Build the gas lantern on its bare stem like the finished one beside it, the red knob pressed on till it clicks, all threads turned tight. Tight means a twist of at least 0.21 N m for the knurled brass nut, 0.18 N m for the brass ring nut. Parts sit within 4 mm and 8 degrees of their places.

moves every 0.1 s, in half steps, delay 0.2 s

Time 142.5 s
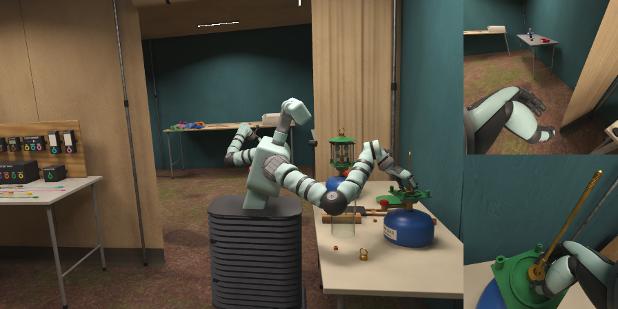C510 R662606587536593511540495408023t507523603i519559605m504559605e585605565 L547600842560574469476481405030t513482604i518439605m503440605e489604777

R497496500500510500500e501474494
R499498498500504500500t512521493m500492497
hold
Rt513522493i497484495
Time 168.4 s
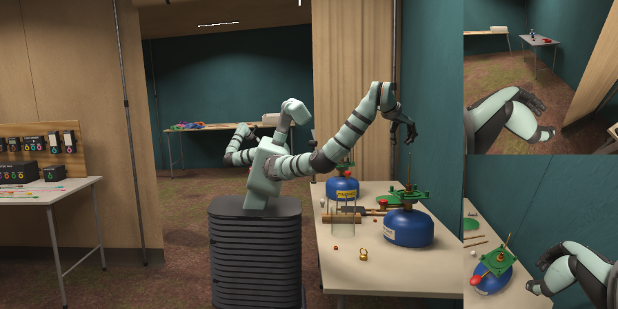C510 R641552556499597524600498510028t512519605i517559605m503559605e577565562 L540599843561574472480481404030t513482604i518439605m503440605e482604776

B487510566
B487510569
B487510569
B487509566
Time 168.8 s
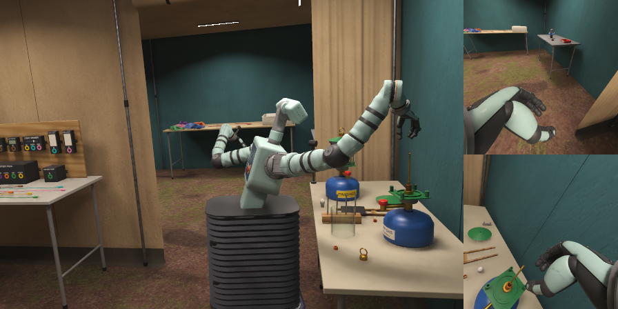C510 R658551586495597523596498528028t512519605i517559605m503559605e596565581 L505600849566574484498481402030t513482604i518439605m503440605e461604771

B488508559
B491507548
B494505535
B496503520
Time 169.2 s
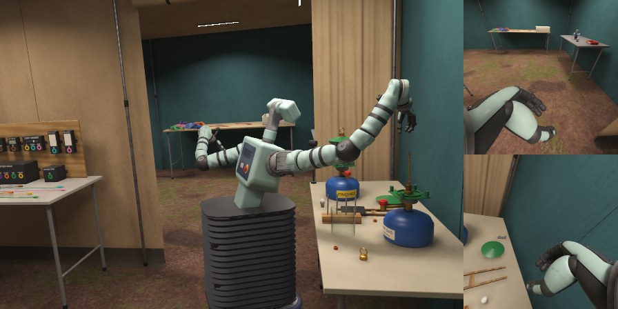C510 R670551620491597521589498546028t512519605i517559605m503559605e610565601 L469600848567574497517481403030t513482604i518439605m503440605e442604764

B499501509
B501501512
B502502525
B502503539
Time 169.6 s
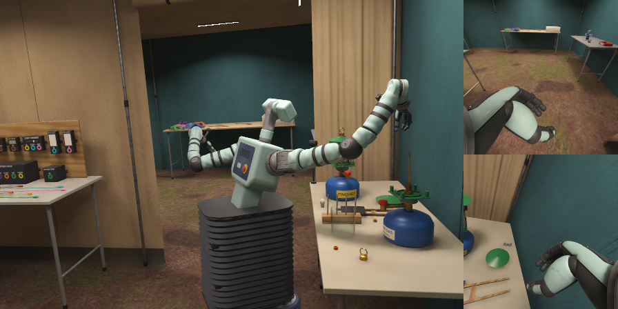C510 R673551630490597521586498551028t512519605i517559605m503559605e614565607 L459600846567574501523481405030t513482604i518439605m503440605e438604761

B503504551
B504505561
B505505567
B505505570
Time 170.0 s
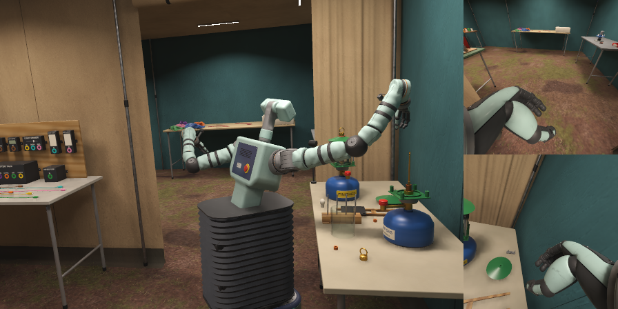C510 R682551654487597520578498562028t512519605i517559605m503559605e627565626 L441600840567574510535481408030t513482604i518439605m503440605e430604752

B504505569
B504505564
B504504557
B503503546
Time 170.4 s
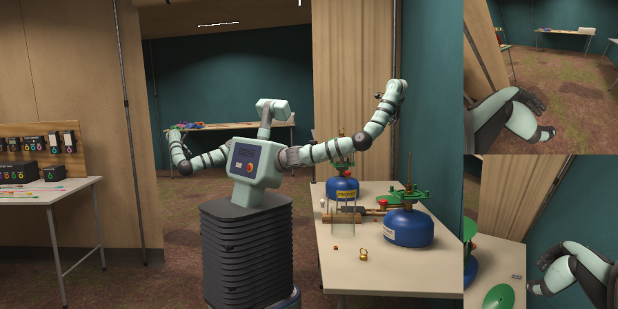C510 R688551695483597516563498577028t512519605i517559605m503559605e640565655 L414600825563574524554481418030t513482604i518439605m503440605e422604737

B502503533
B501502519
hold
hold
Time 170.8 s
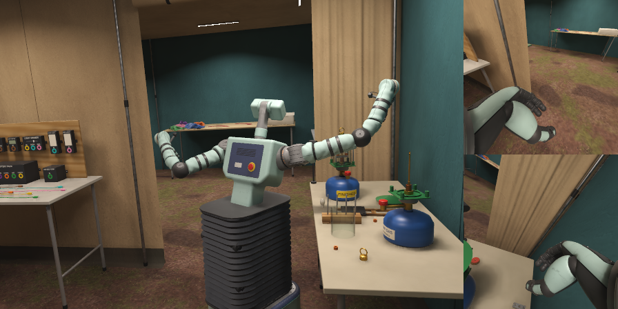C510 R688551720481597514553498585028t512519605i517559605m503559605e645565671 L399600814559574532564481425030t513482604i518439605m503440605e418604729

hold
hold
hold
hold
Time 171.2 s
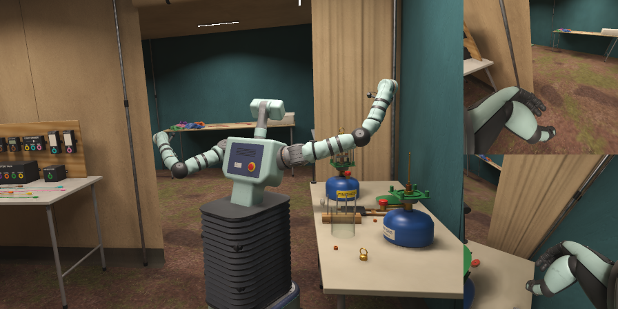C510 R688551721481597514553498585028t512519605i517559605m503559605e645565671 L398600813559574532564481426030t513482604i518439605m503440605e418604729

hold
R499498498
R500510500e499506496 L500506500e506474481
R502528503498500501500e500518490 L501522502498500501500e515450465
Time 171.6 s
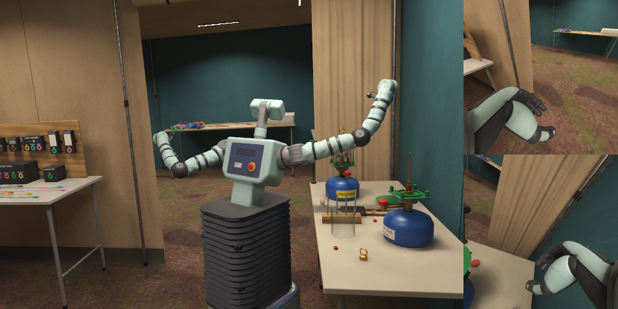C510 R688551721481597514553498585028t512519605i517559605m503559605e645565671 L398600814559574532564481426030t513482604i518439605m503440605e418604729

R503544505e504534488 L501536502e523454470
R502550503e503542483 L501544502e528470481
R500548500e506546491 L499544498500500500500e530490494
R499540498e507548500 L497542500e527508503
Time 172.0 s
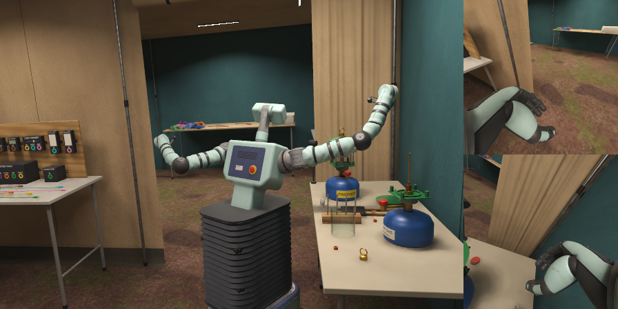C510 R689561722480597513553499585028t512519605i517559605m503559605e645572668 L399608814559575531564480426030t513482604i518439605m503440605e423595723

R496534498e508546501 L497538500e523520508
R493530497e507542503 L496536498e521526510
R492526496e508542504 L495534496e522528511
R493516493e510540515 L495528496502500499500e522526514
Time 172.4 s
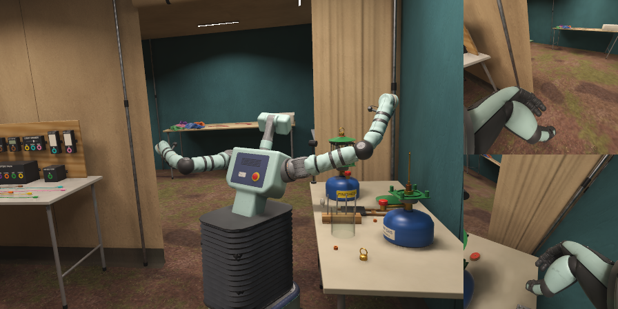C510 R689571722480597513553499585028t512519605i517559605m503559605e647582667 L399617814559575531564480426030t513482604i518439605m503440605e428599725

R492500491502500499500e508524514 L495514496e514516510
R492492496e501508504 L495502496502500499500
hold
R496496498
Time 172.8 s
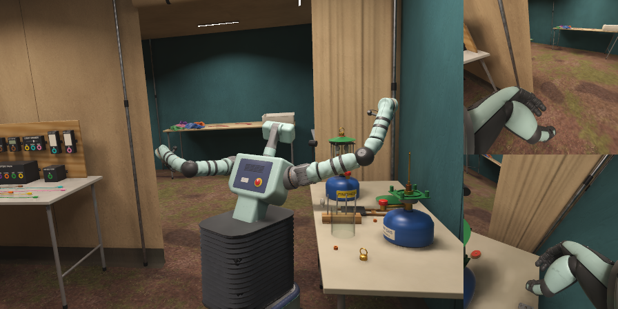C510 R688573721481597514553498585028t512519605i517559605m503559605e648587669 L399621814559574532564481426030t513482604i518439605m503440605e432603727

hold
hold
R512508504500498500500
R527516503
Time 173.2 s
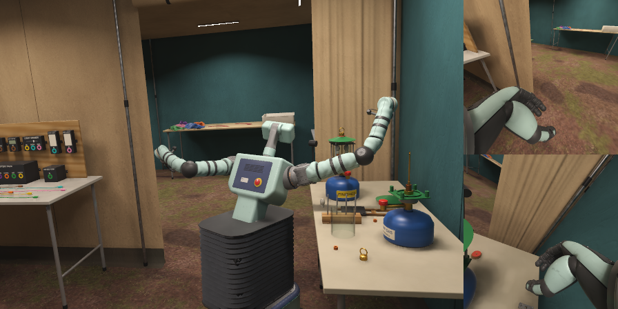C510 R688572721481597514553498585028t512519605i517559605m503559605e648587669 L398621814559574532564481426030t513482604i518439605m503440605e431603727

R545530508499496498500
R560540512497494495500
R565556513497492495500
R564568511497490495500
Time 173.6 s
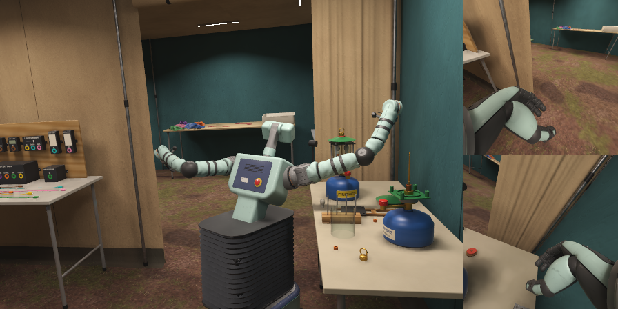C510 R697579723482598512550499587028t512519605i517559605m503559605e650589674 L398621814559574532564481426030t513482604i518439605m503440605e431603727

R553580507495490493500
R539592504495490493500
R528596498497490492500
R521596492497490492500
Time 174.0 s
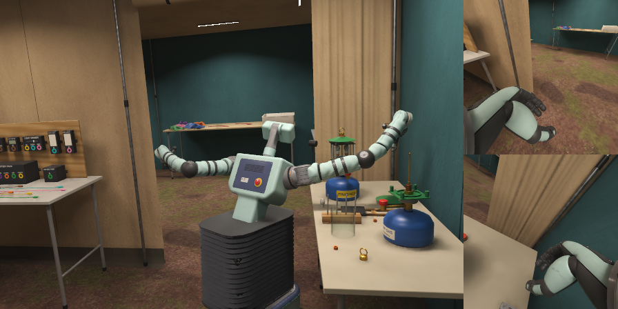C510 R710597724484598508543500590028t512519605i517559605m503559605e653596678 L398621814559574532564481426030t513482604i518439605m503440605e431603727

R522596490495490493500
R522598487497490495500
R522596487498490494500
R520592486498490494500
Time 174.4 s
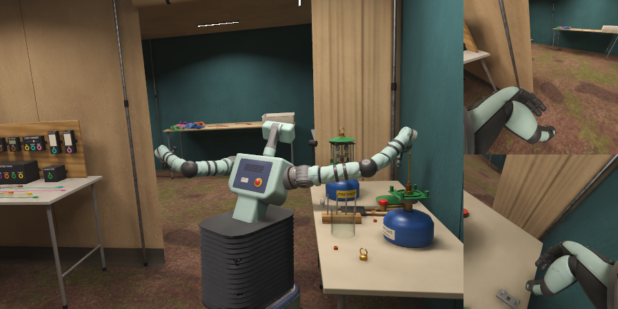C510 R715620722488599504535500594028t512519605i517559605m503559605e653605672 L398621814559574532564481426030t513482604i518439605m503440605e431603727

R515580490498492497500
R510564490499496498500
R504542495499498498500
R500522497
